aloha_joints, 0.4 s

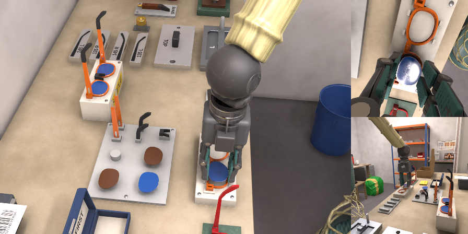R joints 141 -15 40 103 -23 -40 140, 594 216 57, 1 0 -100, -99 -14 -1, 38. Torso joints 514. Camera 566 748 684, 16 -71 -69, -97 -24 2
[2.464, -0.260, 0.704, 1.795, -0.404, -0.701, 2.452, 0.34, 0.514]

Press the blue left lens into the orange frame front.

[2.451, -0.254, 0.708, 1.793, -0.420, -0.704, 2.462, 0.32, 0.513]
